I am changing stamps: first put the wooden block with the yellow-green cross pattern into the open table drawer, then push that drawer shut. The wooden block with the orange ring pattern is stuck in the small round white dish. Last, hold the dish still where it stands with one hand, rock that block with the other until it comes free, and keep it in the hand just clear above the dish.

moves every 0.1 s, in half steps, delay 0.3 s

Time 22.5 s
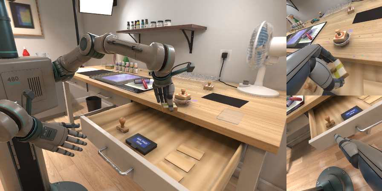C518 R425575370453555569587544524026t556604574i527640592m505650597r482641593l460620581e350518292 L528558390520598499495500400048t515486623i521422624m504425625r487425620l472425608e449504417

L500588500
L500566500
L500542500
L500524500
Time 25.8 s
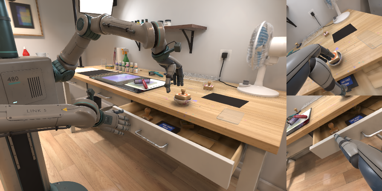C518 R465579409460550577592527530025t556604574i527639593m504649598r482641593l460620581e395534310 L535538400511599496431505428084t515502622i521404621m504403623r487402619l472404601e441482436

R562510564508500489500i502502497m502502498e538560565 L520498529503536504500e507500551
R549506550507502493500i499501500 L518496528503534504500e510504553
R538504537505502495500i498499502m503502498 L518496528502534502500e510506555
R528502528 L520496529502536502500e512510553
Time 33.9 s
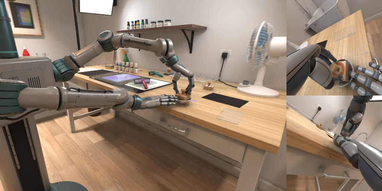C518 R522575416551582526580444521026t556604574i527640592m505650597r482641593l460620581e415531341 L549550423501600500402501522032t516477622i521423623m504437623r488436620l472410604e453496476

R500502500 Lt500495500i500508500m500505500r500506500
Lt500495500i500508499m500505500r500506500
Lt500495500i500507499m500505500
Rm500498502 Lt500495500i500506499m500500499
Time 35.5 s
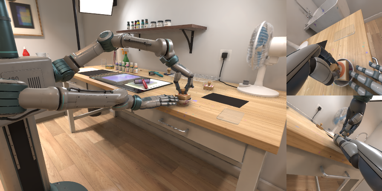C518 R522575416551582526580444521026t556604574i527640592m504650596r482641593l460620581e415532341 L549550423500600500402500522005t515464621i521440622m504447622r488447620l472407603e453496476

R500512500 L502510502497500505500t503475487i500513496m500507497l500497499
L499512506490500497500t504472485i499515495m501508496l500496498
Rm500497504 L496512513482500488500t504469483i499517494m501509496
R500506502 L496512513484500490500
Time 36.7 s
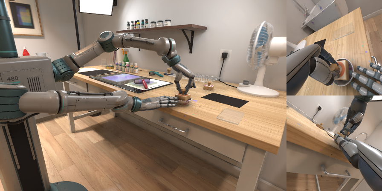C518 R522577416551582526580443521028t556604574i527640592m504653593r482641593l460620581e415534341 L550550422494600505403493522004t515464621i520441622m503449622r488447620l472401599e455497470

L496514513480498489500
Rm501491510 L492512515476498485500e478506572
Rm501490511 L494510513476500485500e479512568
L495512509483500492500
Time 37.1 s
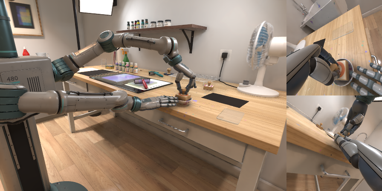C518 R522576416552581527579443521027t556604574i527640592m504652595r482641593l460620581e415534341 L550550423497600501402497522003t515464621i520441622m503449622r488447620l472400599e454496474

Rm500490511 L499514506
Rm499490511 L506514499509500507500t503470483i500518494m501505498
L511514490522500515500
Rm499489511 L512512488527500518500
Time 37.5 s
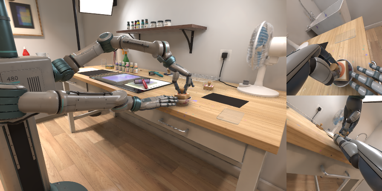C518 R522576416552581527579442521027t556604574i527640592m505651596r482641593l460620581e415535341 L548550424504599489403507522003t516464621i521441622m503450621r488447620l472400599e451497483

Rm500489511 L510512488525500517500
L507512493516500512500
Rm500489512
L501514506493500497500
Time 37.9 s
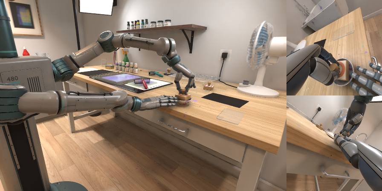C518 R522576416552581527579442521026t556604574i527640592m504650596r482641593l460620581e415535341 L550550422494600505403493522003t515463621i524441622m504449622r488447620l472400599e455497470

L496514515480500489500
L492512517476500485500
L492510515478500485500
L495512509485500492500
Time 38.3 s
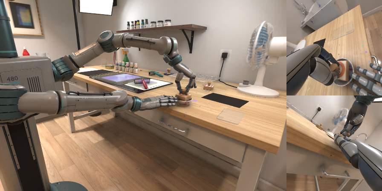C518 R522576416552581527579442521026t556604574i527640592m505650596r482641593l460620581e415535341 L550550422497600500402497522003t515464621i524442622m504450621r488447620l472400599e454496474

Rm498489511
L508514499507500507500
Rm497489511 L511514492522500515500i496518493m501504498
L512512488527500518500
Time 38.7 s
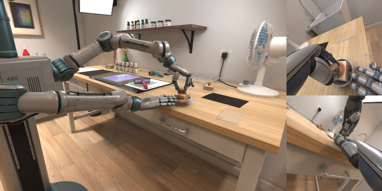C518 R522576416552581527579442522026t556604574i527640592m506650597r482641593l460620581e415535341 L548550424505599489403507522003t515463621i524441622m504450621r488447620l472400599e451497483

L510512488525500519500
Rm498489511 L507512493518502512500
hold
L499514508493500497500e495504525
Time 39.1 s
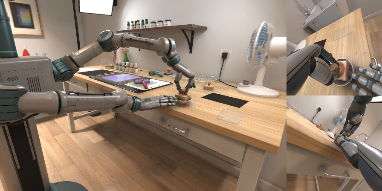C518 R522576416552581527579442521026t556604574i527640592m504650597r482641593l460620581e415535341 L550550422494600505403493521003t515463621i523442622m504450621r488447620l472400599e455496470

L496514517480498489500t505470483e484504561
Rm500489512 L494512517476500485500
L494510515476500487500
L495512509485500492500
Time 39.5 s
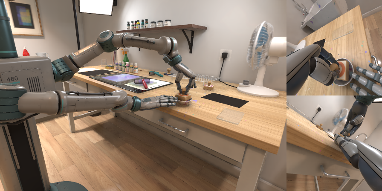C518 R522576416552581527579442522026t556604574i527640592m504650597r482641593l460620581e415535341 L549550422497600501402497522003t515463621i523442622m504450621r488447620l472400599e454496474

Rm499490510 L501512504493500497500i497519493m500503499
Rm498489511 L506514497507500507500
L511512492520500515500
L512512488527500518500t505470484i495520492
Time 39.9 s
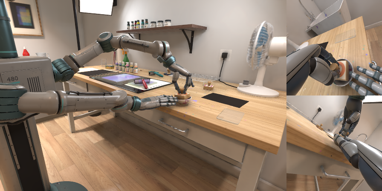C518 R522576416552581527579442522026t556604574i527640592m505650597r482641593l460620581e415535341 L548550424505599489403507522003t516463621i524441622m504450621r488447620l472400599e451497483

L512512488527500516500
L507512493518502512500i497519493m501504498
L506512497t507469483i502516494m501505498
R500510502 L501510506493498497500
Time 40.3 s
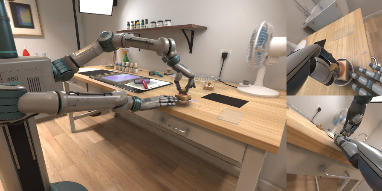C518 R522576416552581527579442521026t556604574i527640592m503650597r482641593l460620581e415535341 L550550422494600506403493522004t515464621i518442622m504449622r488447620l472400599e455496470

R500506502m501488511 L495510511484498488500
R500504502m502488511 L495506509486500490500t505468482i500517493
R502502500 L498502502493500495500
R502502500m502491509 L500500500500500498500
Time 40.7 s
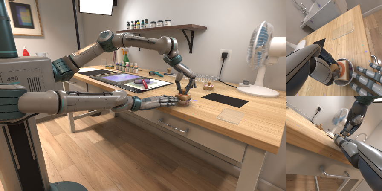C518 R522575416552581527579442521026t556604574i527640592m503649598r482641593l460620581e415534341 L549550422497600502402497522004t516464621i520441622m504449622r488447620l472400599e454496473

R500502500 L500496500502500498500
L502494500
Rm501494506 L502490500
hold
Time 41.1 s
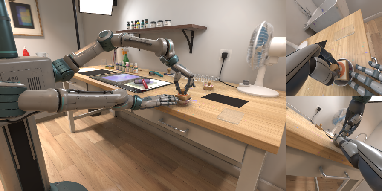C518 R522574416552581527579443521024t556604574i527640592m504646601r482641593l460620581e415533341 L549550423500600501403500522004t516464621i522441622m504449622r488447620l472400599e452495475

Rm501495505 Lt504469483i498518493m500505498
hold
Rm500495505
hold
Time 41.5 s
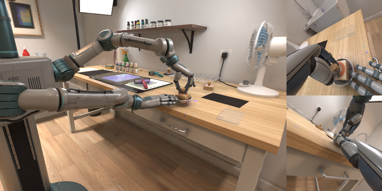C518 R522574416552581527579443521025t556604574i527640592m505647600r482641593l460620581e415533341 L549549423500600501403500522004t516464621i522441622m504449622r488447620l472400599e452495475

hold
R498510502 L500504500496500503500
R498516502m501495506 L502512502497500505500
R498516500 L504512501497500505500
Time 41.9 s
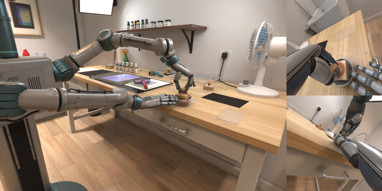C518 R522574416551582527579443521025t556604574i527640592m504648599r482641593l460620581e415532341 L549549423501600501403500522004t516464621i520441622m504449622r488447620l472400599e452495475

R498516500m501495506 L502512502494500503500e505514509
Rm501494506 L497512508488498498500e495514533
Rm501495506 L493512511483498492500
Rm500494507 L495514509485500492500
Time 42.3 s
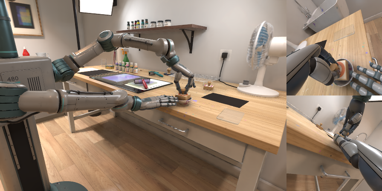C518 R522576416552581527579443521027t556604574i527640592m504651596r482641593l460620581e415534341 L550550423499600498403499523003t516464621i520441622m504450621r488447620l472400599e453496476

Rm500492510
Rm500492510 L506514497507500507500t503470483i500519493m501503499
Rm499490511 L511514490520500515500
L512514486527500518500
